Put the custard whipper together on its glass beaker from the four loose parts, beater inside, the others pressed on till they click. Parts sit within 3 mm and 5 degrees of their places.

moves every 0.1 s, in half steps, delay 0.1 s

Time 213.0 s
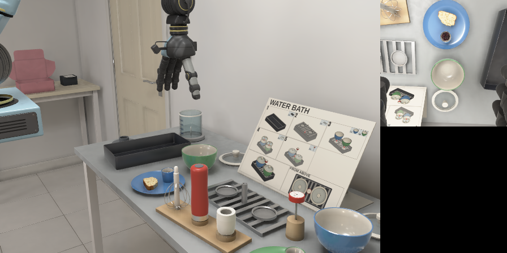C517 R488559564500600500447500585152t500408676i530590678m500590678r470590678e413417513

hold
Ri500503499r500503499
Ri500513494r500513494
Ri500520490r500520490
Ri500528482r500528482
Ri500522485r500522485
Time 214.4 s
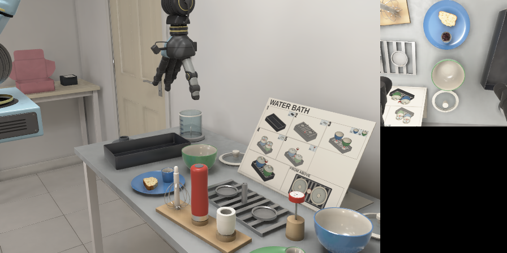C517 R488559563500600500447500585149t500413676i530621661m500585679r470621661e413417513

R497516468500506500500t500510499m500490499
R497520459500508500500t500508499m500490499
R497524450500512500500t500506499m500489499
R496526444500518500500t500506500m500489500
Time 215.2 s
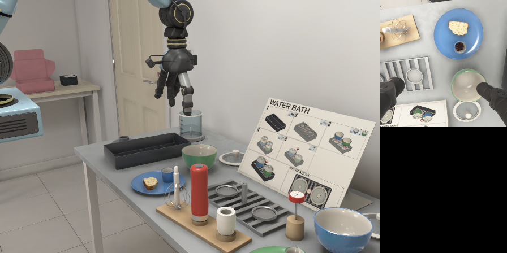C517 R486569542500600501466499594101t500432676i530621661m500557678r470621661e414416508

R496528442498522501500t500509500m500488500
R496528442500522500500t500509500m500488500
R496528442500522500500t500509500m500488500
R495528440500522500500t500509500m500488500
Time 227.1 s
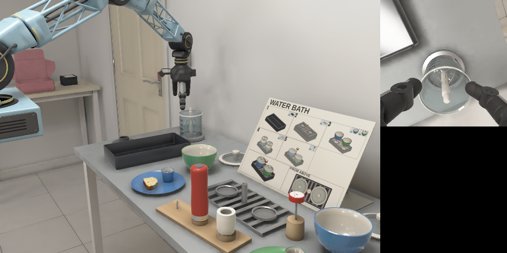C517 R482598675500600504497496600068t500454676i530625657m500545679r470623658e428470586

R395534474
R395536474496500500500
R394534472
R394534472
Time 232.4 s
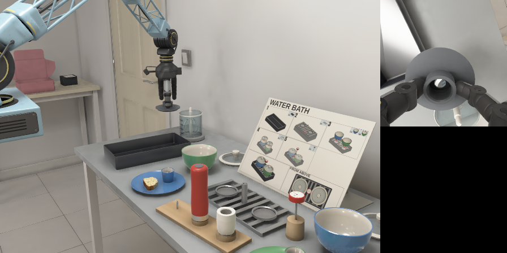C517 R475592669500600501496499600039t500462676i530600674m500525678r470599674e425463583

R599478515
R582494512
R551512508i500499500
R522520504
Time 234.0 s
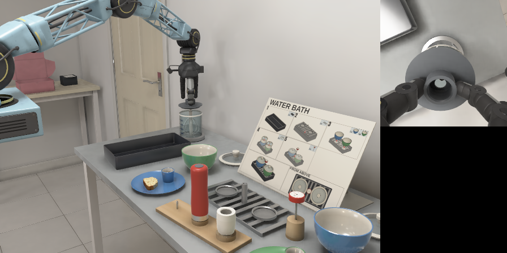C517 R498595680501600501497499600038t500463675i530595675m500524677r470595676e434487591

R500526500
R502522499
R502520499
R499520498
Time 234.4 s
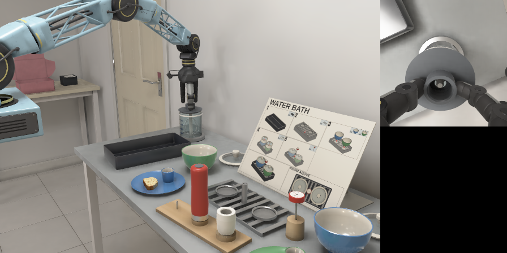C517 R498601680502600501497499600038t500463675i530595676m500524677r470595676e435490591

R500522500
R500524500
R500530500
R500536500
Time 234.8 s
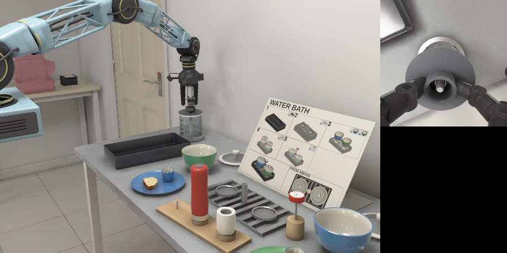C517 R498603680502600502497498600038t500463675i530595676m500525677r470595676e435491592

hold
hold
R499528498t500522494m500467486
R499520498t500501500m500499500
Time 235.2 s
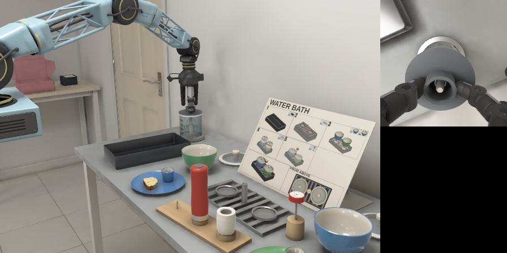C517 R498603680502600501497499600038t500463675i530595676m500524677r470595676e435492592

R499514498t500499500m500500501
R499508498m500500501
R499504498t500499500m500500501
R499502498m500501500
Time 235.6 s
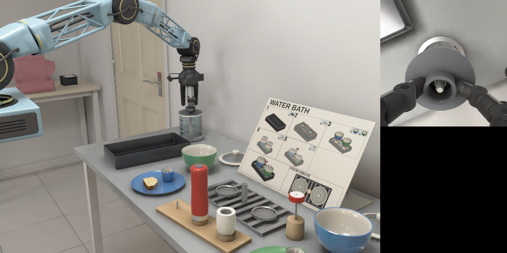C517 R498603680502600501497499600042t500461675i530595676m500526677r470595676e435491591

Rt500496500i500502499m500505500r500502499
Rt500491500i500514493m500514500r500514493
Rt500485501i500520489m500522501r500517491
Rt500481501m500526500r500520488
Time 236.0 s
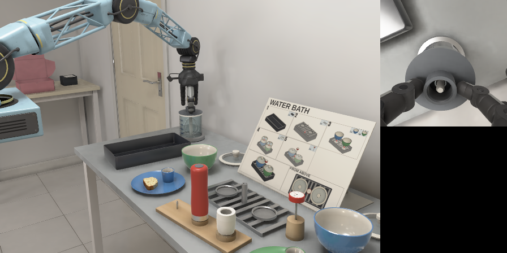C517 R498603680502600502497499600054t500456675i530603672m500533677r470602672e435490591

Rt500490501i500515489m500522500r500517488
Rt500498500i500511491r500512490
R500492500t500503500m500498500r500508494
R500478500i500505496m500492501
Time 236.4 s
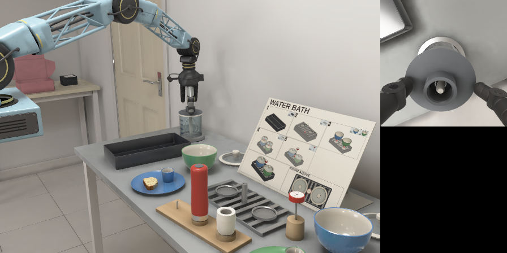C517 R498603680502600501497499600090t500443676i530620661m500556677r470620660e435490591

R501460488t500503500m500491501
R503444465t500503500
R506442436500502500500t500503500
R510454408500504500500t500503500
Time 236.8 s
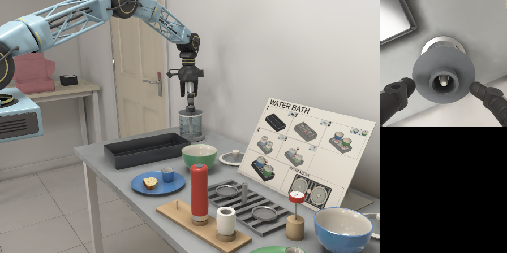C517 R498595676502600502497498600078t500447676i530625657m500548678r470624657e434479586

R512472389498508501500t500503500
R512482382498512501500
R511488383499518503500
R511492383499520503500
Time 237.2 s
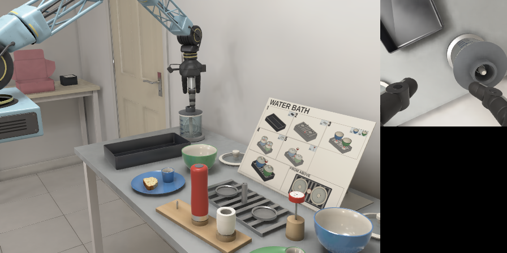C517 R500589654502600502503498600074t500450676i530625657m500548678r470624657e435462573

R511494383498524501500
R512492382498524501500
R512492385498526501500
R513492384498526501500
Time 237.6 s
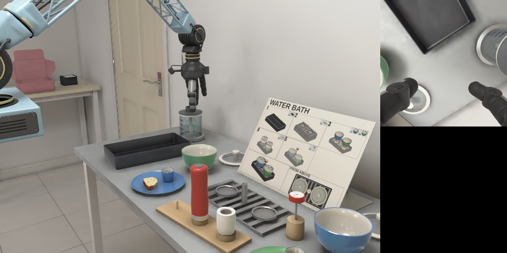C517 R502588633502600501517498598074t500450676i530625657m500548678r470624657e435452564

R511494383498528501500e490458453
R509494384499526503500e490460453
R511494383499526503500e495464453
R513494384498526501500e496466451
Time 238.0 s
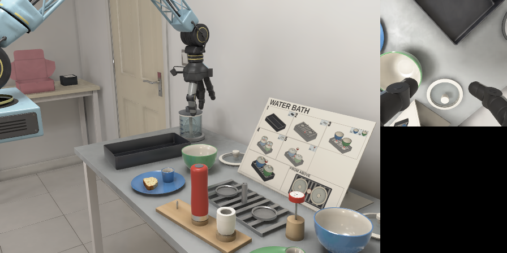C517 R504587610502600501536499593074t500450676i530625657m500548678r470624657e433443554

R512494382498528501500
R512494385498528501500
R512492385498526501500
R512494385498526501500
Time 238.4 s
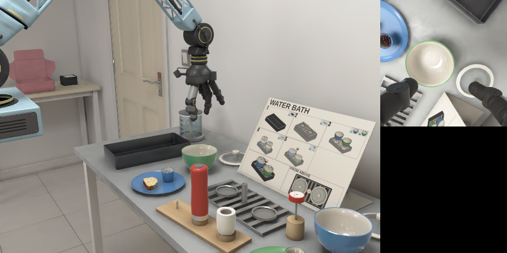C517 R506586586502600500553499585074t500450676i530625657m500548678r470624657e432437543

R511494383500526500500
R511494383500526500500
R511492383500526500500
R512492385499528503500
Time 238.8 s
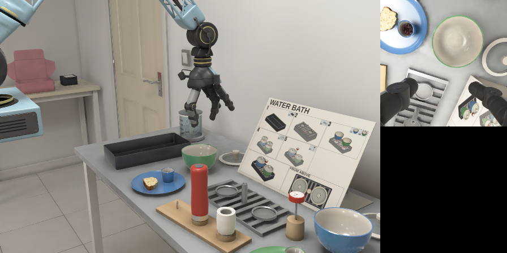C517 R508584562502600500568499574074t500450676i530625657m500548678r470624657e431432533

R511494383499528503500
R513494384498526501500
R512494385498526501500
R512494385500526500500
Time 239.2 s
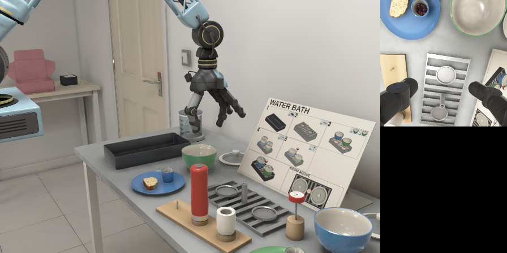C517 R510583535501600500582499558074t500450676i530625657m500548678r470624657e432429521

R512494385500526500500
R512494382500526500500
R511494383498528501500
R512494385498528501500
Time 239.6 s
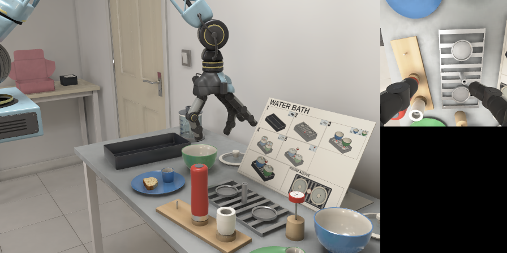C517 R512582515501600500590499544074t500450676i530625657m500548678r470624657e432428513

R512496385500526500500
R512500385500526500500
R512512385500524500500
R512528391500522500500
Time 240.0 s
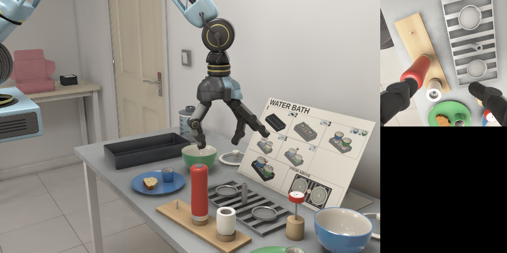C517 R514581488500600500597500523074t500450676i530625657m500548678r470624657e435430502

R510554403500518500500
R508576418498514501500
R504592442498510501500
R503596465499506498500
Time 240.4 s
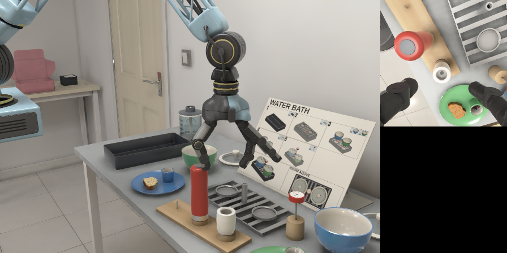C517 R516593469499600500599501511074t500450676i530625657m500548678r470624657e445439493

R501582484499504498500
R500558496
R501534502
hold
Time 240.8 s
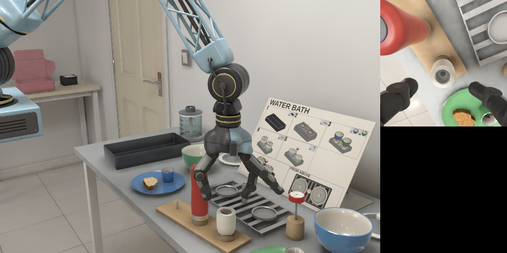C517 R516607465499600500600501509074t500450676i530625657m500548678r470624657e451446491

hold
hold
R500500500
R500502500t500502500m500498500
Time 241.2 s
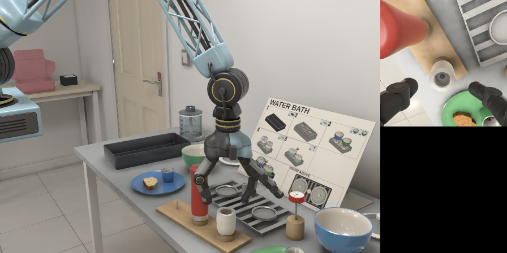C517 R516609466500600500600500509074t500450676i530625657m500548678r470624657e452447491

R498514496t500505500m500495500
R497528495
R498544492t500505500m500495500
R499550494t500505500m500495500
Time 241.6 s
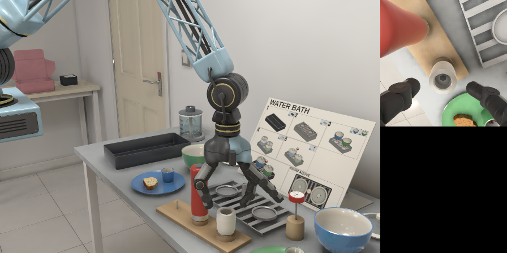C517 R516614465500600500600500509065t500454676i530625657m500543678r470624657e455450489

R498546496t500505500m500495500
R498534501t500505500m500494500
R498518501t500505500m500494500
Rt500505500m500494500
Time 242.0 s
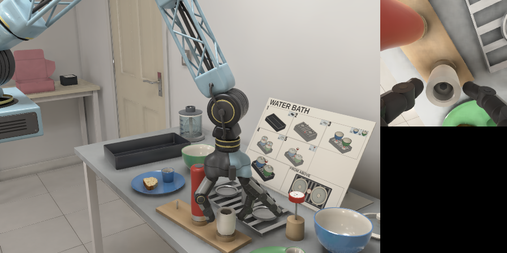C517 R516622464500600500600500509056t500459676i530625657m500538679r470624657e458454488

R500500500t500505500m500494500
Rt500505500m500494500
Rt500505500m500494500
Rt500504499m500493498
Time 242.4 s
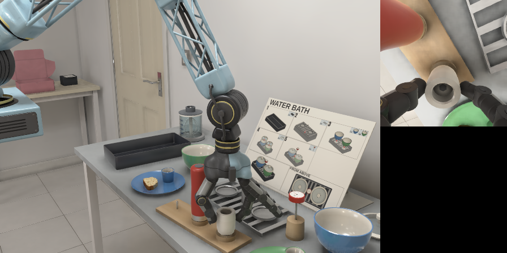C517 R516622464500600500600500509046t500463676i530625657m500533679r470624657e458455488

Rt500511497i500497503m500483494r500496504
Rt500518495i500493506m500472490r500493506
Rt500520494i500492507m500470489r500493506
R500492500t500520494i500492506m500470489r500492506
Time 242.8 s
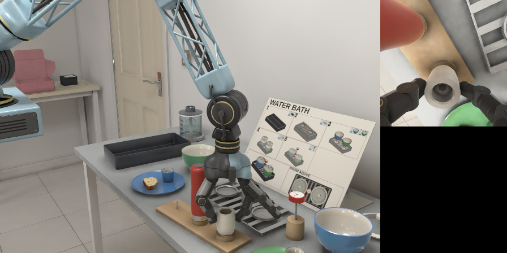C517 R516622464500600500600500509043t500465676i530621661m500531678r470620661e458455488

R500476500t500520494i500492506r500492506
R500450500i500492506r500492506
R498420501i500492505r500492505
R499396503500498500500i500493505r500492505e449436523
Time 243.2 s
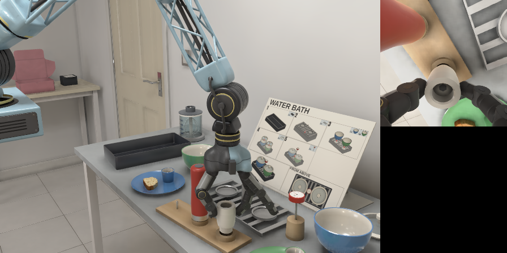C517 R516613464500600500600500509042t500465676i530610669m500531678r470610669e454449489

R501384506500494500500
R500382518500492500500i500496502r500494503
R497386535500488500500i500501499r500495503
R493398557500484500500
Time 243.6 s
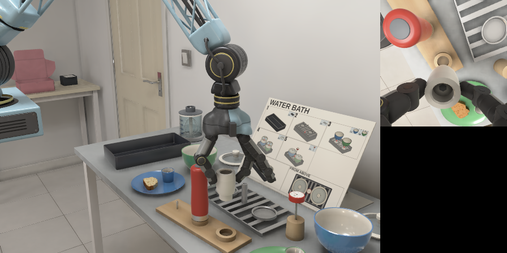C517 R516590468501600500599499515042t500465676i530604672m500531678r470602673e441435494

R491416581501480502500i500498501r500496502
R490442601501478502500
R489464613499474503500
R488484620498474501500i500497502r500498501
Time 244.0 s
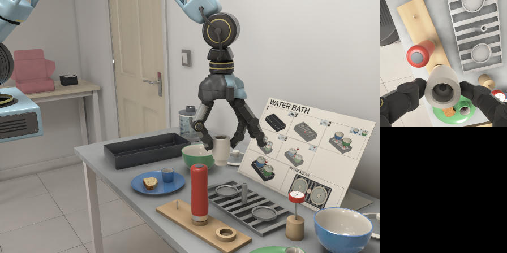C517 R514576487501600500595499530042t500465676i530603673m500531678r470598675e431427502

R489496622500474500500
R489500622502474499500
R488502620502472499500
R488502620500472500500i500501499r500499500
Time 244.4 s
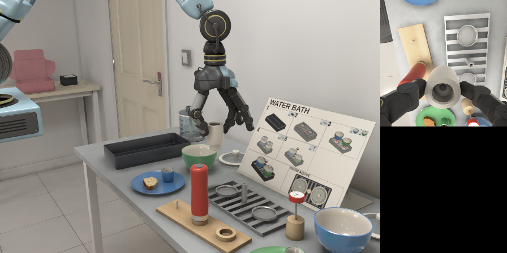C517 R512576511501600500588499547042t500465676i530601674m500531678r470597676e429425511

R487502621501474502500
R489502622501474502500
R488502620502474499500i500498501r500499500
R489502622502474499500
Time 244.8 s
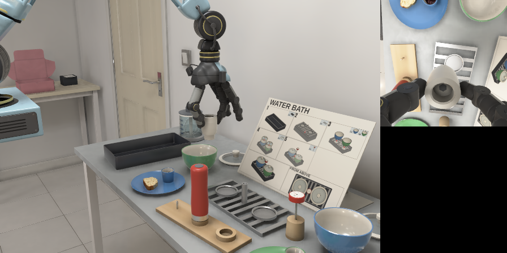C517 R510577536500600500578500563042t500465676i530602673m500531678r470595676e428426520

R488502620502474499500
R489502622502474499500
R488502620502474499500
R487500621500472500500
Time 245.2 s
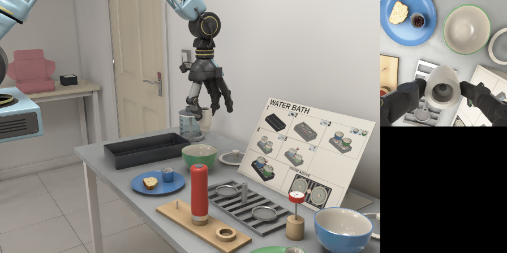C517 R508577561501600501565499576042t500465676i530600674m500531678r470595676e428429529

R488502620500472500500
R489502622502474499500
R489502622502474499500
R487502621502474499500
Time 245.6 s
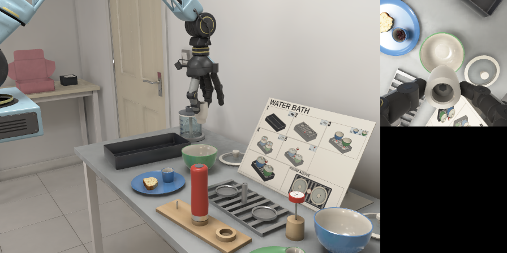C517 R506578586501600501549499587042t500465676i530600674m500531678r470595676e430433539

R488502620502474499500
R488502620502474499500
R489502622502472499500
R488502620500472500500
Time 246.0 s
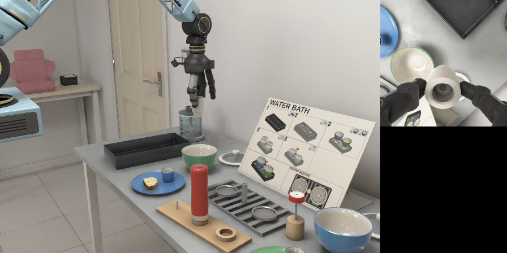C517 R504578610501600501532499595042t500465676i530600674m500531678r470595676e432440550

R489502622500474500500
R488502623502474499500
R488502620502474499500
R488502620503476501500
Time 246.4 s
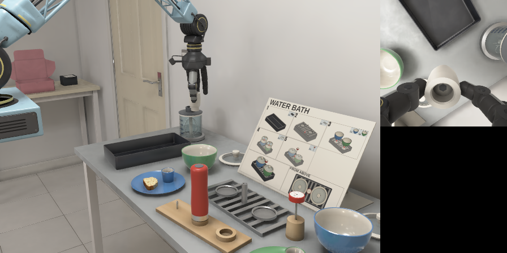C517 R502579635500600501514499599042t500465676i530600675m500531678r470595676e434450562

R488502620503478501500
R489504622502482499500
R489504622502486499500
R488508618502490499500
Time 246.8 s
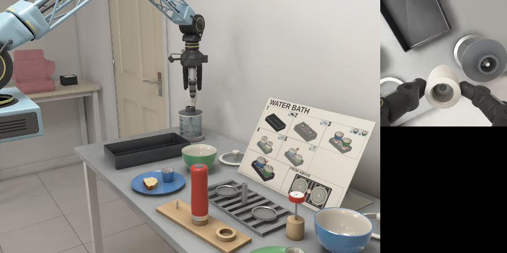C517 R500579657500600501501499600042t500465676i530600675m500531678r470595676e435460571

R489512608502492499500
R492514587
R494518559
R497516530
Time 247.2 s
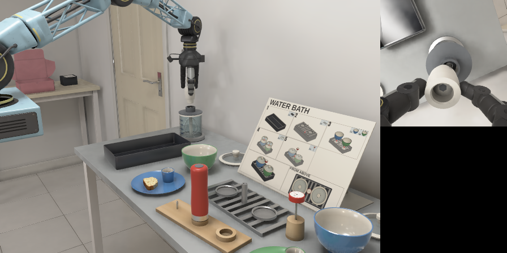C517 R498582678499600501497499600042t500465676i530600675m500531678r470595676e434479587

hold
hold
hold
hold
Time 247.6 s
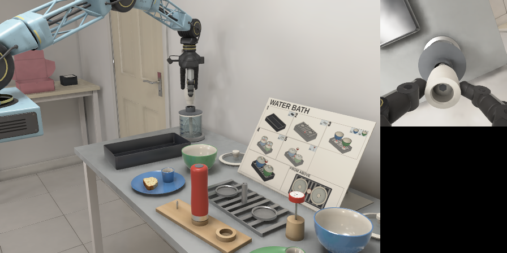C517 R498583679500600502497498600042t500465676i530600675m500531678r470595676e434481587

R502506499497500499500t500524492m500464485r500501500
R503512501496500500500t500537485i500500499m500447472r500503499
R503518501496500500500t500541482m500442466r500501499
R502518499i500498500m500441465r500499500
